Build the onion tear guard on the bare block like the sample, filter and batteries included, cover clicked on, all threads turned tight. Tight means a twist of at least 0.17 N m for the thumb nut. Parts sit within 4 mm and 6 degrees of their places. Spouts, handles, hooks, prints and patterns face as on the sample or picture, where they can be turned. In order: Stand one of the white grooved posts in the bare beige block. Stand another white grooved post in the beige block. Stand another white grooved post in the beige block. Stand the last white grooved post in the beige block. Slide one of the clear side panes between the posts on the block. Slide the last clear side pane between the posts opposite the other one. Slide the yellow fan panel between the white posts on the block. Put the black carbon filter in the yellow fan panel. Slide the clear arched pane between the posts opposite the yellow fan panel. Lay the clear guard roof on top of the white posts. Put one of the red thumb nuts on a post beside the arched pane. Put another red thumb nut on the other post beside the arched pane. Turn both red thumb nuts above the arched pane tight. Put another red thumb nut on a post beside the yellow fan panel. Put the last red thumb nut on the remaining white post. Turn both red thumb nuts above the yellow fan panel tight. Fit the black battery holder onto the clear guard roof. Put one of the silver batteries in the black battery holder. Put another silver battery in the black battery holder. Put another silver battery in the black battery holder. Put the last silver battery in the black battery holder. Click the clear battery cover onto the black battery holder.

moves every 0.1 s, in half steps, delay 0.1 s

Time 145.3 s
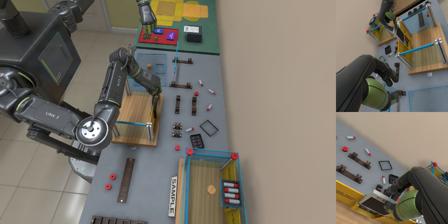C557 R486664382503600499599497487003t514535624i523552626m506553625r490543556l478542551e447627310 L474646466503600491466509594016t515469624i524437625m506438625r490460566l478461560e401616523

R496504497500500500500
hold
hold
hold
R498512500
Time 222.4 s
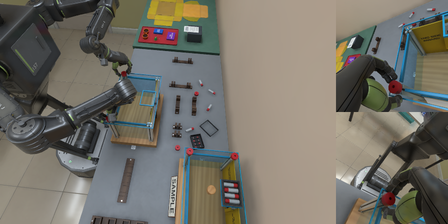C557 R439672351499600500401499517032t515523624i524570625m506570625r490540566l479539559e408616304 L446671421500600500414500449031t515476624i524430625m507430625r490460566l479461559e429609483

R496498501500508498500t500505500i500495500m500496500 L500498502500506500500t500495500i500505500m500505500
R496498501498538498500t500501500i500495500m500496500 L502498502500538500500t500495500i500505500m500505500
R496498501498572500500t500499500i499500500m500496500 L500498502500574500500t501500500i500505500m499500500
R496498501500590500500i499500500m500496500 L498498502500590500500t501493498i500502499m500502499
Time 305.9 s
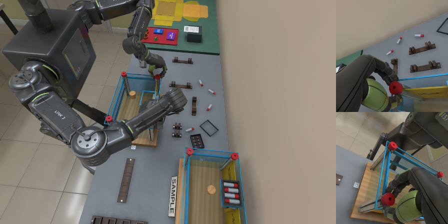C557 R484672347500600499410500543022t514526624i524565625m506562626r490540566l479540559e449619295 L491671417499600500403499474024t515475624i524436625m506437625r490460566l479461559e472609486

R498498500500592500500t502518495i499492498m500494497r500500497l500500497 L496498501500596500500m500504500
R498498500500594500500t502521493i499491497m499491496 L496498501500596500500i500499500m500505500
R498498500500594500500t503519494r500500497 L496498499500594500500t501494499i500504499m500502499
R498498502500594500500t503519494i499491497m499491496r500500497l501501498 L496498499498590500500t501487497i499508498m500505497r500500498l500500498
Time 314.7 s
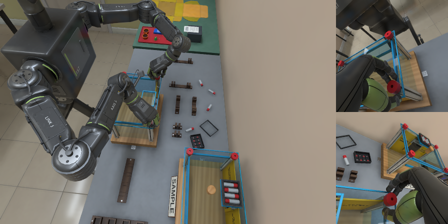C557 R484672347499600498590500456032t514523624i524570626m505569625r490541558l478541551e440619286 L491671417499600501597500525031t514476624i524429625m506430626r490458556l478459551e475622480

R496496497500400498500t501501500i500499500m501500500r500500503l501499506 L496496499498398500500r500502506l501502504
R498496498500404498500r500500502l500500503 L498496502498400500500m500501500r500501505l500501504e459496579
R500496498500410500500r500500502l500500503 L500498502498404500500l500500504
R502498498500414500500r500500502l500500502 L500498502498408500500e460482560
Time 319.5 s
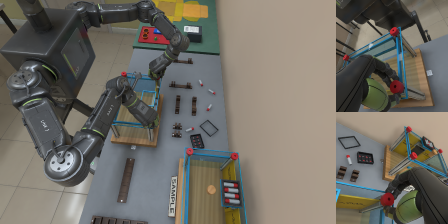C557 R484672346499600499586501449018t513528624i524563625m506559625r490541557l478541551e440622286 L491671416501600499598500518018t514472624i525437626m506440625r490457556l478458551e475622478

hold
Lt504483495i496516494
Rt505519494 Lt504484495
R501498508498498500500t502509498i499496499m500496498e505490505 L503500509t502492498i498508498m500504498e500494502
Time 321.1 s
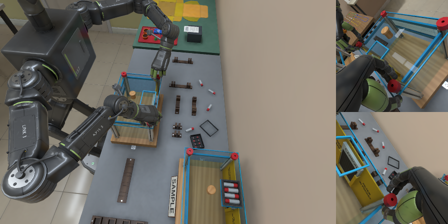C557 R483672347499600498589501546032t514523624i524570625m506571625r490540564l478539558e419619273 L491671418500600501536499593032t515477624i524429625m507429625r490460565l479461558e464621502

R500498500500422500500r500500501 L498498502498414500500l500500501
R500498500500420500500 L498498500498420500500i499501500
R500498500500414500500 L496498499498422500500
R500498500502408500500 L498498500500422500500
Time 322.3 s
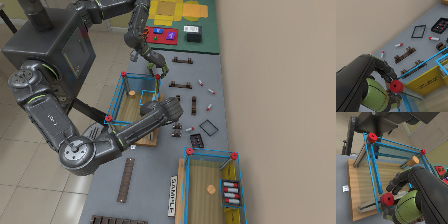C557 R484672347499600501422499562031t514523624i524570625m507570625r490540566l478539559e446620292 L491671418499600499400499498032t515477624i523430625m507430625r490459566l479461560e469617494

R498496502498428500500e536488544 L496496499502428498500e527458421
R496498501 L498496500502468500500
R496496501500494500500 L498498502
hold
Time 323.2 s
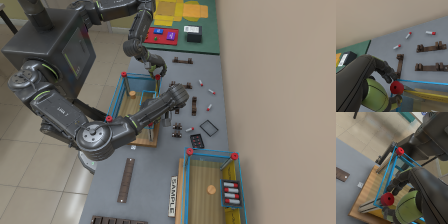C557 R484671347498600500401498517030t515524624i524569625m507569625r490540566l478539559e453618300 L491671417500600500413500450030t515476624i523431625m507431625r490459566l479461560e475611480

R496498501500550500500t500500501i500495500m500495500 L500498502500550500500t500502500i500505500m500505500
R496498501500578498500t500498500i500495500m500495500 L500498502500578500500i500505500m500505500
R498498502500590498500i500501500m500495500 L498498502500592500500i500501500m500505500
R498498502500594500500m500495500 L496498499500596500500m500505500
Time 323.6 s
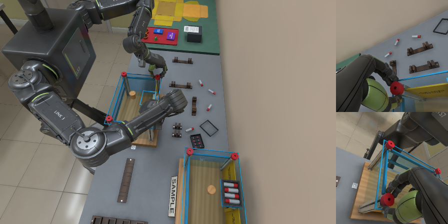C557 R484672347499600500412499547023t514525625i524564626m507562625r490540566l478539559e449619295 L492671417499600500402499480024t515477624i523437626m507438625r490459566l479461560e472611488

R498498500500594500500i500502500m500498500 L496498499498596500500m500505500
R498498500500594500500t501508499i500495499m500498499 L496500499498596500500m500503500
R498498500500594500500t502515497i499491498m499496497r500500497l501500498 L496500501500592500500t501492499i500506498m499503498r500500499l500500499
R498498500500594500500t502521494i498488497m499493496 L496498499500588500500t501484497i499510497m499505497r500500497l501500497
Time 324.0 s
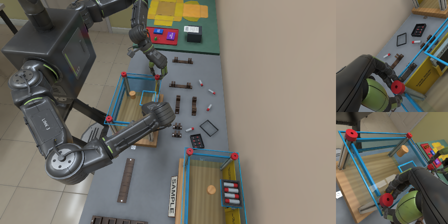C557 R484672347499600499463501593022t514525624i524564625m507559625r490540566l478539559e436621283 L492671417499600501412499548023t515477624i524435626m507442626r490459566l479461560e462612505

R496498499500594498500r500500497l501500497 L494498499500584500500t502480495i498513496m499508496
R496498499500594498500t504518495i498488496m500494498r500500497 L494498501498578500500i498513496r500500497l501499497
R496498501500592500500i498487496r500500497l501500498 L496498501500576502500t503483495i498515496m500508497r500500497l501499497
R497498504500588500500r500500497l500500498 L496500501500580502500
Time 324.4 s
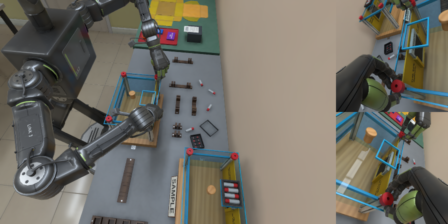C557 R484672347499600499530501595016t512528623i524563625m506557624r490540562l479539556e423620275 L492671417500600502455499590016t515471624i524435626m505444624r490460563l479461556e458612510

R495498505500582500500t505518495r500500497l500500498 L496500501500586502500t502483495i498516495m500508496r500500497l500500498
R495498505500578500500 L495500503500592502500i498516495l500500498
R497498506498578500500t506519494m500496498r500501498l500501498 L493500505500596502500r500499497l500500498
R497498506498584500500 L495500505500596500500
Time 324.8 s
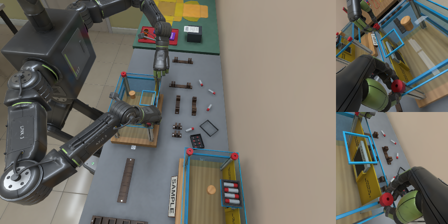C557 R484672346498600499580502560016t512528624i524562625m506556624r490540559l479539554e418618273 L492671416501600501516499599015t515471624i525436626m506445624r490460559l479460553e462617505

R499498506498588500500 L497500506500596500500
R499498508498590500500r499501499l500501499 L497498508500596502500t504483495i496517495m500508497r499499498l500499499
R501498508498592500500 L499498508500596502500
R501498506500594498500 L499500506502596500500
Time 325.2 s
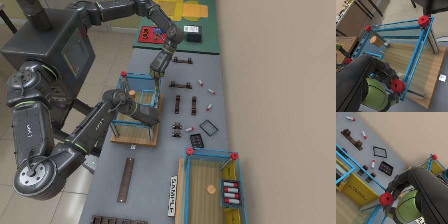C557 R484672346498600499600502500016t512528624i524562625m506556624r490541557l479541552e426620277 L491671415501600499576500565015t514470624i525435626m506445624r490459557l479460552e471621491

R501496506500594498500t507519494r500501499l500501499 L499500506502596500500i497518494r500499499l500499499
R501496506498574500500 L501498508502574500500
R501496506496538499500 L503498509502538500500
R501498506498510500500
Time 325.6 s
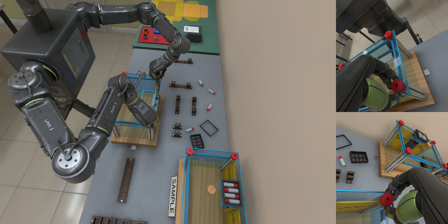C557 R484672345499600500583500445016t512528624i524562626m506557624r490542556l478542551e442623288 L491671415500600498599500511015t515470624i524435627m506445625r490458556l478459551e476622476

hold
hold
Le500488500
R500498510t503510498i499493498m500498499e504492503 L502500512502498498500t501491498i499509498m500504499
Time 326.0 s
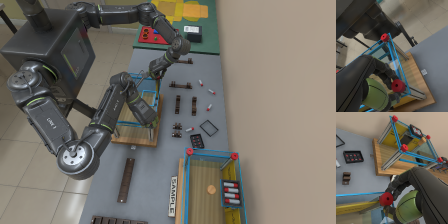C557 R484672345500600499578500437016t513528623i524563626m506556624r490542556l478542551e443623289 L491671415500600498600500502015t515470624i524435627m506445625r490457556l478458550e477622474

R497498516498496502500t500501500i500500501m500500501e509482507 L503500519504496499500t500501500i500501500m500501500
R497498516498492502500t500498500i500502500m500502500e505482505 L503500521504494501500t500502500i500498500m500498500
R498500514500488502500t500496500i500503500m500503500e498486500 L503502519504490501500t501504500i499496500m500496500
R498500512500468502500t501493500i500506499m500510499r500499502l500499501e477488478 L503502517502468498500t501508500i499493499m500487499r500501502l500501501
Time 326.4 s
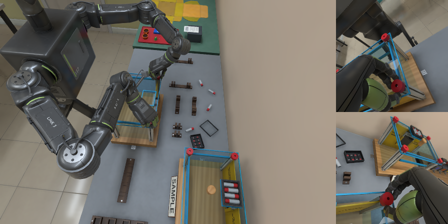C557 R484672346499600498579500438020t512527624i524565626m506559625r490542556l478542551e444620290 L491671416500600499600500504019t515472624i524433627m506443626r490457556l478458550e476620475

R496500510500432502500t502497501i500506499m500510500r500497503l501498505 L500502512502434498500i499495498m501489498r500502506l501502505
R495498505500408500500i500503499m501509500r500499506l500499503 L499500508502408500500t500501500i500499499m501491498r500501505l500501504
R496496499500400498500m501506500r500500504l501499505 L495498503500398500500r500501503l500501503
R497496495500402498500t501501500i500499500m500500501r500500503l501499504 L496496499500398500500i500502500r500500502l500501504e460500583
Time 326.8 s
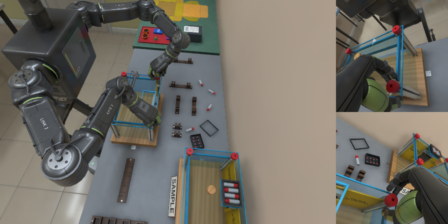C557 R484672348498600498597502477033t514522624i524571625m506571625r490540560l478540555e434619282 L492672418500600501590500544036t515478624i523428626m506427625r490459560l478460554e473622485

R499496496500406498500r500500502 L496496499500402500500m500501500r500500502l501501504
R500498498500410498500m500497500r500500502l500500502 L498496500498408500500m500503501r500500502l501500504e459484568
R502498498502416498500m500498500r500500502l500500502 L500498502498408500500m500504501r500500502
R500496500502422500500r500500502 L498498502498410500500r500500502
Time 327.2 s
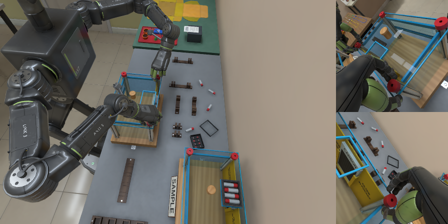C557 R484673347499600498589502545032t515523624i524570625m506571625r490540564l479539558e420618274 L491671418500600501538499593033t515476624i523430626m507427625r490459563l479461559e465620501

R500494500500424500500r500500502 L498496502498416500500r500500502
R500498500500422498500 L498498502498420500500i500501500
R500500500500418500500e532502513 L498498502500422500500
R498498502500410500500 L498498500500422500500i500502499e495490507
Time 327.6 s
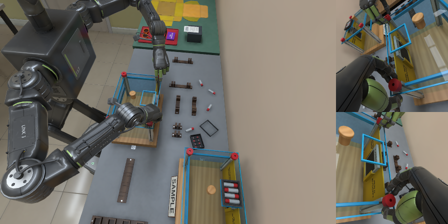C557 R484672347499600499551501586031t515523624i524570625m506570625r490540566l479539560e419619274 L491671418499600501476499597032t515476624i524429626m507429625r490459565l479461560e458616510

R500496502500406500500 L500498502500420500500
R500498502500406500500 L500498502500416500500
R498498502500406500500 L500496500500410500500i500502500
R498498502500404500500e571506552 L498496500498404500500
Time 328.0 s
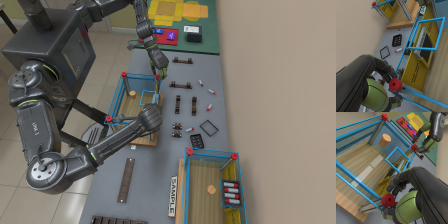C557 R484672347499600499486501599031t515523624i524570625m506570625r490540566l479539560e431621280 L491671418499600501426498567032t515476624i524429625m507430625r490459565l479461560e458615509

R498498502500402498500 L498498500498400498500
R498498502500400498500e569488562 L498498500500398498500e557502412
R498500502500400500500 L498498498500398500500i500499500
R500496502500400500500e557480564 L498498498500398502500e545472398
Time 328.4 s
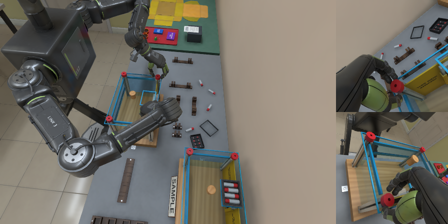C557 R484672347500600500424500565031t515523624i524570625m506570625r490540566l479539560e445621291 L491671418500600499400500502031t515476624i524431625m507430625r490459565l479461560e468616495

R498496502498422500500e540470553 L496498499502420500500e531454420
R498496502498460500500 L498496502502460500500
hold
hold
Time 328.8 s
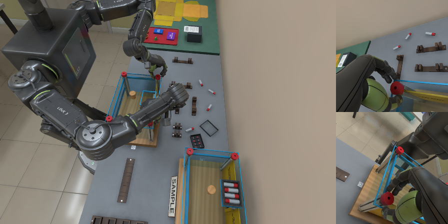C557 R484671347499600500402499518031t515523624i524570625m506570625r490540566l479539560e454616301 L491671418501600499413500451031t515476624i524430625m507430625r490459565l479461560e475611480

L498498502502500500500
hold
hold
Rt500505500i500496500m500495500 L496498497t500496500i500504500m500505500
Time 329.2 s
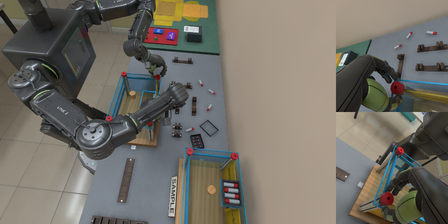C557 R484671348499600500401499517031t515523624i524570625m506570625r490540566l479539560e454617301 L491671418500600500414500449031t515476624i524430625m507430625r490459565l479461560e475611480

R496498501500504500500 L497498495500504500500
R494498501500524500500t500505500i500496500m500494500 L497498493500524500500t500496500i500504500m500505500
R496498501500560498500t500499500i500496500m500494500 L496498497500560500500t500501500i500504500m500505500
R498498500500584498500t500499500i500501500m500494500 L496498499500584500500i500504500m500505500
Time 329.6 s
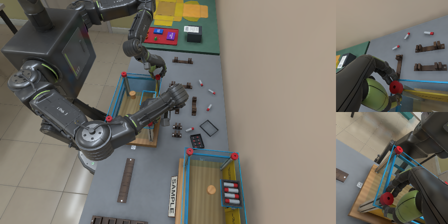C557 R484672348499600500402499520024t515527625i524567625m506565626r490540566l479539560e453617299 L491671417500600500412500452025t515474624i524434625m507434625r490459565l479461560e475611480

R498498500500594500500i500501500m500494500 L496498501498594500500t499500500i499500500m500501500
R498498502500594500500t501507499i499497500m500498499l500500499 L498498502498594500500t500491499i499501500m500501499l500500499
R498498502500594500500t502515496i499492498m500496497r500500497l500500497 L498498502500596500500t501484496i499506498m499506497r500500497l500500497
R498498500500592500500t502521494i499489497m499493496l501500497 L496500499500594500500t502480494i499510497m499509496l501500497
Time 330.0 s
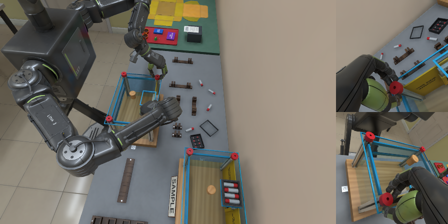C557 R484672348500600499438500578021t514526625i524566625m506559626r490540566l479539560e442619288 L491671417499600500402499519023t515474624i523435626m507437625r490459565l479461560e467611498

R498498500500594500500t503521493r500500497 L498498500500590500500r500500497
R496498501500594500500t505520494i499490497r500500497l501501498 L498498502500586500500t501482494i498512496m500510496r500500497l501499497
R496498501500594500500i498490497l500500498 L498498502498582500500t501482495
R495498503498592498500r500500497l500500498 L498498502498576500500m500509497r500500497l500500498
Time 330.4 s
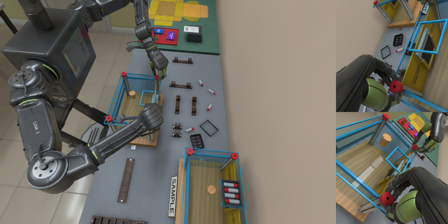C557 R484672347499600498493502600015t512530623i524564625m505556624r490540563l479539557e428619278 L491671416499600501429498571019t515471624i524436625m506438625r490459562l479461557e459611508

R495498505498590498500t507519494r500500497l500500498 L498498502500576498500r500499497l500500498
R495498505500586498500i498490497l500501498 L498498502500582500500
R497498506500580500500t508520494r500501497l500501498 L498498502500588500500t502481494i499511497r500499498l500499498
R499498506500576500500 L495498503498592500500
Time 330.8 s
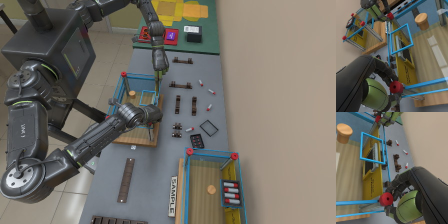C557 R484672346499600498563503577015t511529624i524563625m505556624r490540559l479540554e419617273 L491671416500600502487498599019t515472624i523436625m506439625r490459558l479460553e460613508

R499498508500578498500l500501498 L495498503498596500500r499499498
R499498506500584498500 L495500503500596500500l500499499
R499498506500588498500t509520494r499501499 L495500503500596500500
R501496504500592498500 L497500504500596500500
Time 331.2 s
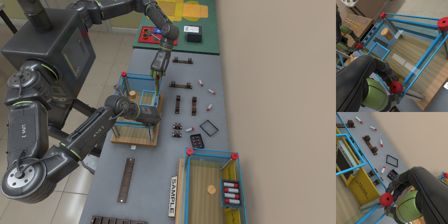C557 R484672346498600498596502529015t511529624i523563625m505556623r490541557l478541551e421618274 L491671416501600500553499585019t514472624i524437625m506439625r490458556l478459552e467620498

R501496504500594500500 L497500504500596500500
R501496506498594500500m501497499r500502499 L497500504500594500500
R501496506498590498500 L499500506500592500500
R501496506498562498500 L499498506500564500500
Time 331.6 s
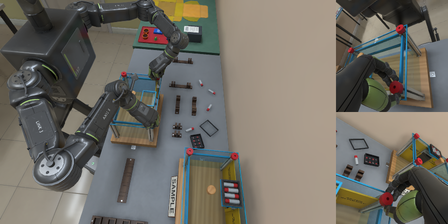C557 R484672345498600500592502462015t512529624i523563625m506556624r490542556l478542551e436620283 L490671416500600499595500531019t514472624i524437625m506439625r490458556l478458551e474622482

R503496507498526500500t509521494
R503496505498506500500
hold
Rt508518495i499491497m500497499 Le500492500
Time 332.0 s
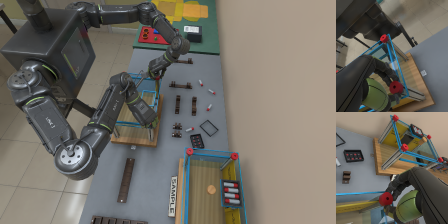C557 R484672345499600499578501438015t513529624i523563625m506556624r490543556l478542551e442621288 L490671416500600499600500503019t514472624i524437625m506438625r490458556l478458551e476622475

R504498511498498498500t503507498i499496499m500499499
R503498517498496498500t500499500i500501500m500501500
R503498519498492500500t500497500i500503500m500503500
R501498516498486500500t501495500i500504500m500504500
